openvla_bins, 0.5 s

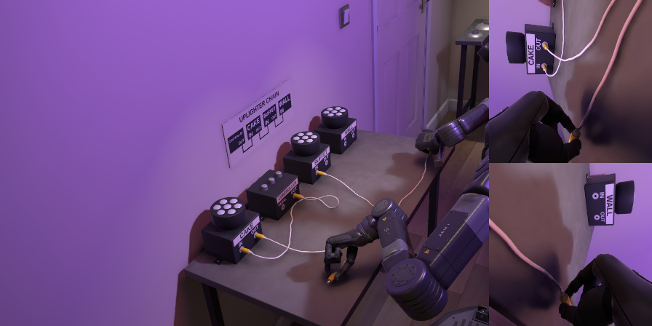R 692 -41 1803, 52 32 80, -78 -20 59, 1, tips 15 35 124, 16 58 126, 7 44 67, -9 40 59, -21 39 54. L 243 303 1321, -32 94 -10, 78 20 -59, 1, tips 15 -36 123, 16 -60 124, 6 -45 63, -10 -43 56, -22 -42 51. Base. Camera 962, -14 -86 -48

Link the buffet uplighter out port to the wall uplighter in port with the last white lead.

89 102 131 119 78 100 0 127 125 129 127 133 129 128 129 126 127 129 127 127 129 127 141 69 174 135 168 150 0 127 131 129 128 126 129 128 128 129 128 128 128 128 128 128 128 128 128
